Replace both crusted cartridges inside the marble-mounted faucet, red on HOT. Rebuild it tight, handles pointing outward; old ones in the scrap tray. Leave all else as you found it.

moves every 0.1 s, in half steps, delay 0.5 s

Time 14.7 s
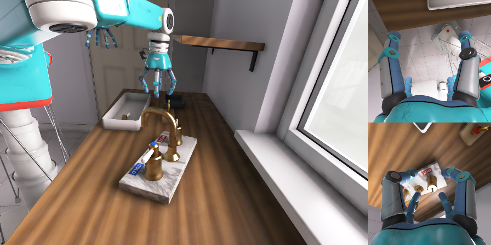C526 R484542403500600500600500498064t500461623i538500623m500539624r461500623e450488338 L395517506500600500567501425126t500573623i573500623m500427623r427500623e334476542

R517560486500510497500e507516502
R505544493e504508502
R499520498500500500500e501502502
hold
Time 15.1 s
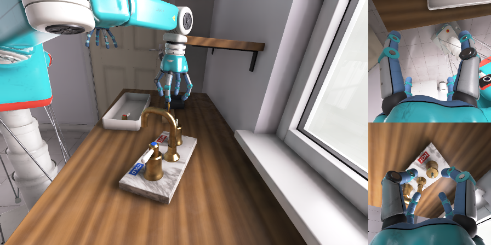C526 R497543393500600500596500472064t500461623i538500623m500539624r461500623e450488337 L395517506500600500567501425126t500573623i573500623m500427623r427500623e334476542

hold
hold
R499516498
R500536500
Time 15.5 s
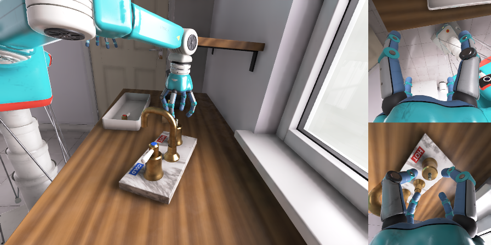C526 R500555391500600500594500466064t500461623i538500623m500539624r461500623e451490338 L395517506500600500567501425126t500573623i573500623m500427623r427500623e334476542

R500546500
R499548498
R499544498
R499536498t500504500i496500500m500495500r505500500
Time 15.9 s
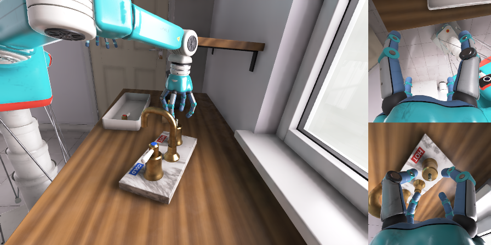C526 R500556391500600500594500466064t500461623i538500623m500539624r461500623e451490338 L395517506500600500567501425126t500573623i573500623m500427623r427500623e334476542

R499520498t500505500i495500500m500494500
R500506500t500505500i495500500r506500500
Rt500505500i495500500m500494500r506500500
Rt500505500i495500500m500494500r506500500
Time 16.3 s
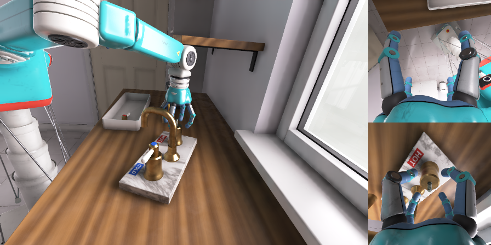C526 R500567391500600500594500466064t500461623i538500623m500539624r461500623e452493339 L395517506500600500567501425126t500573623i573500623m500427623r427500623e334476542

Rt500505500i495500500m500494500r506500500
Rt500505500i495500500m500494500r506500500
Rt500505500i495500500m500494500r506500500
Rt500501500i494500500m500499499r501500499
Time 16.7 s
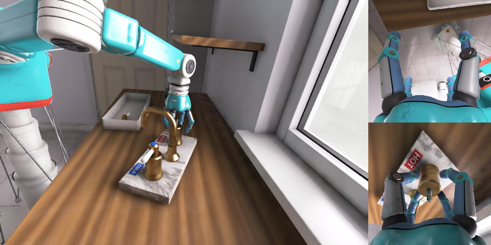C526 R501571391500600500594500466054t500466623i534500623m500534624r466500624e453495340 L395517506500600500567501425126t500573623i573500623m500427623r427500623e334476542

Rt500503499i495500499m500494498r506500498
Rt500510496i486500495m500484494r516500494
Rt500514495i482500492m500479492r521500492
Rt500515494i480500491m500478490r523500490
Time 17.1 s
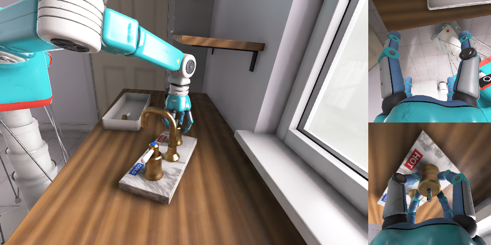C526 R501571391500600500594500466043t500472623i529500623m500528624r472500624e453495340 L395517506500600500567501425126t500573623i573500623m500427623r427500623e334476542

Rt500513495i483500493m500481492r519500492
Rt500512495
hold
hold
R497478500
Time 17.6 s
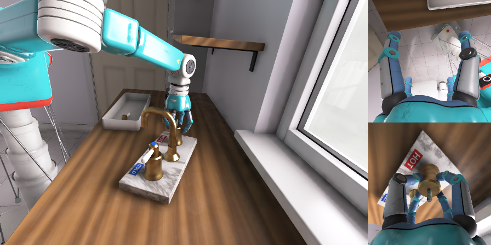C526 R501571391500600500594500466040t500473623i527500623m500526623r473500623e453495340 L395517506500600500567501425126t500573623i573500623m500427623r427500623e334476542

R497460500t500513495i482500492m500480492r520500492
R499444498t500515494i479500491m500478490r523500490
R499436498t500517493i477500489m500476488r525500488
R499434498i476500489m500474488r526500488
R497434500
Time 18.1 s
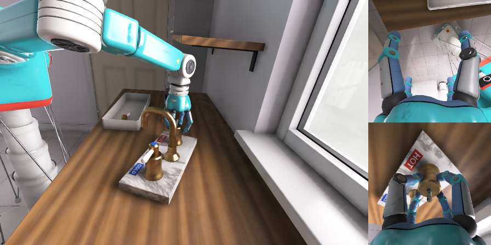C526 R501571391499600500594500466040t500473623i526500623m500526623r473500623e453495340 L395517506500600500567501425126t500573623i573500623m500427623r427500623e334476542

R497434500
R497436500500502500500
R484448502500512500500
R468468505500524500500
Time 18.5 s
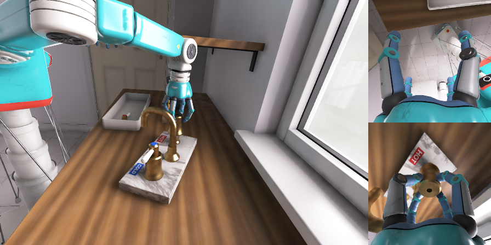C526 R501559391500600500594500466039t500473623i526500623m500526623r474500623e452492338 L395517506500600500567501425126t500573623i573500623m500427623r427500623e334476542

R458496508500532500500
R451522509500536500500
R449536510500538500500
R449538510500540500500
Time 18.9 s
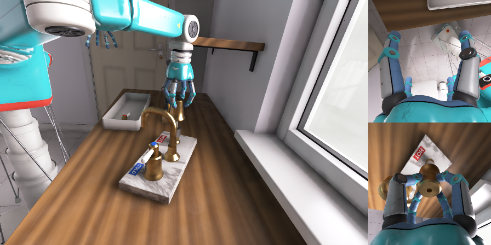C526 R500546391500600500593500464039t500473623i526500623m500526623r474500623e450489338 L395517506500600500567501425126t500573623i573500623m500427623r427500623e334476542

R449540510500538500500
R451540509502538499500
R451538509502540499500
R449538510500540500500
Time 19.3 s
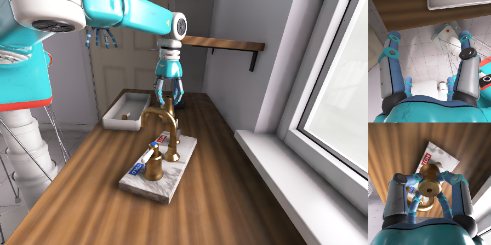C526 R490547393500600500582500442039t500473623i526500623m500526623r474500623e448488334 L395517506500600500567501425126t500573623i573500623m500427623r427500623e334476542

R449548510501538502500
R453558509501536502500
R468564505500524500500
R484562502500512500500
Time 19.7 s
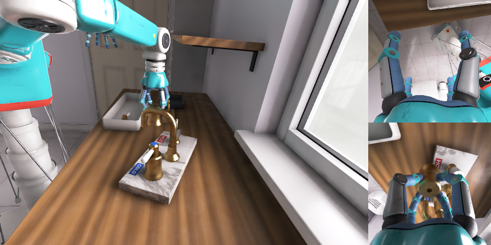C526 R480557395500600500561500421039t500473623i526500623m500526623r474500623e446488332 L395517506500600500567501425126t500573623i573500623m500427623r427500623e334476542

R493548501
R499528498t500513495i481500492m499481492r520500492e507504509
R499510498t500505499i493500498m500493498r507500498
Rt500499500i501500500m500501500r499500500
